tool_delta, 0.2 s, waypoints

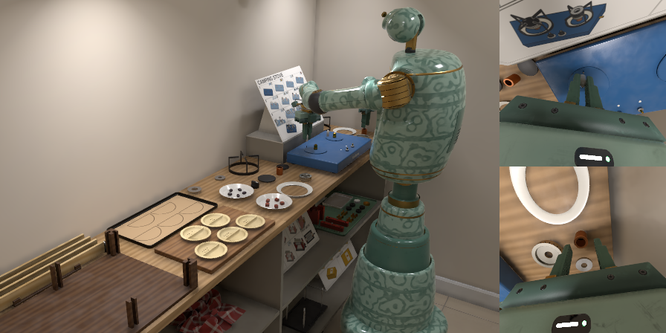R 610 789 2606, 0 100 1, 55 0 83, 42. L 260 732 2226, -1 100 1, 89 1 46, 11. Base. Camera 1706, 0 37 93, 100 0 0

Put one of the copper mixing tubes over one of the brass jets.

R500500520500499499500 L500500515499499501489 B500500500
